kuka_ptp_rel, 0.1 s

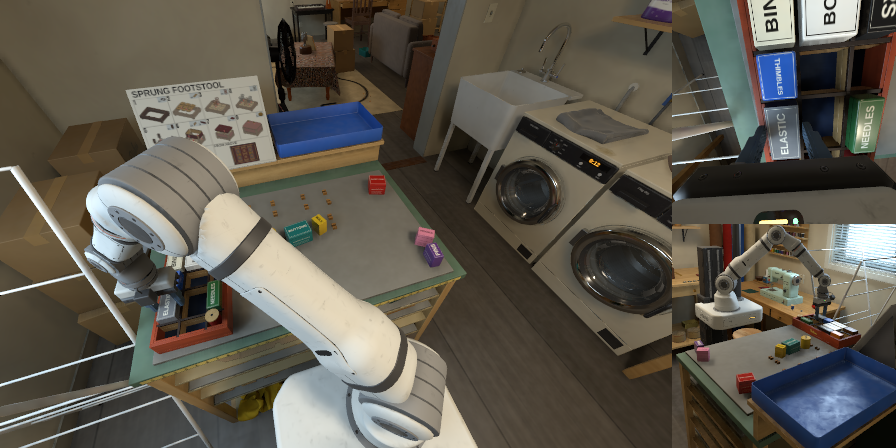R joints -50 40 95 0 45 52, 428 446 78, 0 1 -100, -3 -100 -1, 51. Torso joints 544. Base. Camera 0 126 715, 65 -20 -73, -30 -95 0

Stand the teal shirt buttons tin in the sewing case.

PTP_REL {A1 0.08, A2 -1.05, A3 -0.01, A4 0.00, A5 1.04, A6 -0.08}
